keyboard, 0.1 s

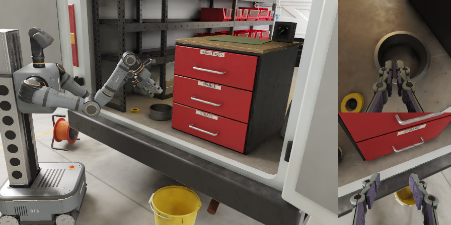R -49 424 1500, 63 74 25, 43 -6 -90, 54. L -105 586 1923, 63 73 28, 44 -4 -90, 5. Camera 1305, 1 35 94, 100 -4 0

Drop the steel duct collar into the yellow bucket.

L> d2 f12 w10 q1 z36
